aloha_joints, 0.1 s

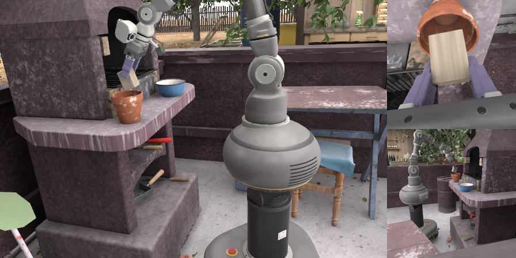R joints -47 8 6 116 -3 29 3, 335 387 724, 29 36 -88, -78 63 0, 49. Torso joints 9. Camera -798 698 918, 84 -42 -35, -46 -88 -6
[-0.812, 0.138, 0.101, 2.017, -0.045, 0.500, 0.048, 0.52, 0.009]

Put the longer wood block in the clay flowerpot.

[-0.810, 0.182, 0.100, 2.027, -0.054, 0.430, 0.048, 0.42, 0.009]
